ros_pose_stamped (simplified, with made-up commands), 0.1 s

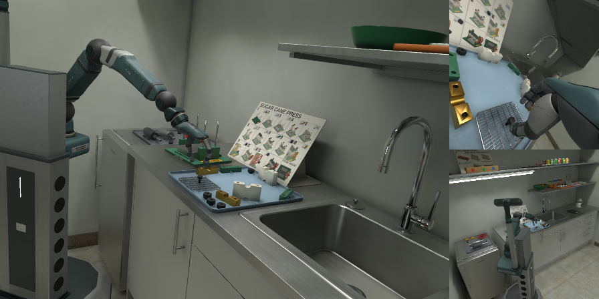R -58 -683 1001, -4 -20 -98, -19 -96 20, 44, tips 15 17 124, 21 76 125, 4 76 125. Base. Camera -1258 -1083 1371, 94 24 -25, 28 -95 12
pose: {position: {x: -0.0585, y: -0.6835, z: 1.0011}, orientation: {x: 0.990, y: -0.095, z: -0.011, w: 0.100}}
gripper: {position: 0.0438}
thumb: {thumb_x: 0.0147, thumb_y: 0.0174, thumb_z: 0.1239}
index: {index_x: 0.0211, index_y: 0.0760, index_z: 0.1252}
middle: {middle_x: 0.0039, middle_y: 0.0762, middle_z: 0.1255}
base: {forward: 0.0000, left: 0.0000, turn_left: 0.000}

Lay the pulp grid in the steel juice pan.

pose: {position: {x: -0.0654, y: -0.6900, z: 0.9819}, orientation: {x: 0.990, y: -0.099, z: -0.010, w: 0.100}}
gripper: {position: 0.0436}
thumb: {thumb_x: 0.0148, thumb_y: 0.0171, thumb_z: 0.1239}
index: {index_x: 0.0210, index_y: 0.0761, index_z: 0.1252}
middle: {middle_x: 0.0040, middle_y: 0.0758, middle_z: 0.1254}
